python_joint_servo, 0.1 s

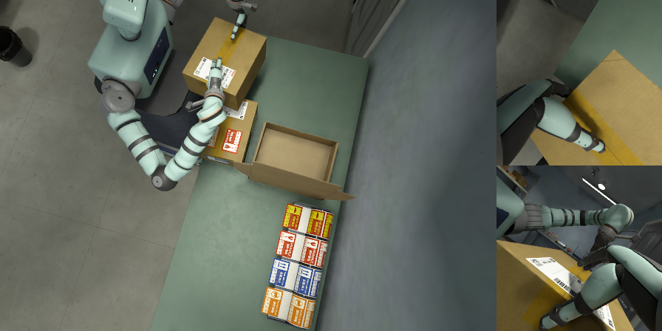R joints 68 52 -29 115 -69 69 138, 353 -17 317, -28 54 -80, -8 81 58, 81, tips 22 -16 101, 18 83 106, 3 87 105. L joints 137 80 -96 119 -83 106 -64, 370 152 321, -4 -66 -75, -5 -75 66, 81, tips 13 -1 106, 18 -98 100, 4 -100 102. Torso joints 232. Base. Camera 650 -463 1270, -8 19 -98, 94 35 -1
right.servo_j([1.194, 0.904, -0.507, 2.015, -1.210, 1.209, 2.401])
right.gripper.move(0.081)
right.move_thumb(0.022, -0.016, 0.101)
right.move_index(0.018, 0.083, 0.106)
right.move_middle(0.003, 0.087, 0.105)
left.servo_j([2.395, 1.394, -1.681, 2.078, -1.451, 1.848, -1.117])
left.gripper.move(0.081)
left.move_thumb(0.013, -0.001, 0.106)
left.move_index(0.018, -0.098, 0.100)
left.move_middle(0.004, -0.100, 0.102)
torso.move(0.232)
base.move(0.000, 0.000, 0.000)

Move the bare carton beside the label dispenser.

right.servo_j([1.191, 0.892, -0.509, 2.018, -1.214, 1.191, 2.404])
right.gripper.move(0.072)
right.move_thumb(0.013, -0.003, 0.105)
left.servo_j([2.388, 1.393, -1.671, 2.081, -1.432, 1.827, -1.103])
left.gripper.move(0.070)
left.move_index(0.018, -0.084, 0.106)
left.move_middle(0.003, -0.087, 0.106)
base.move(0.000, -0.009, 0.005)
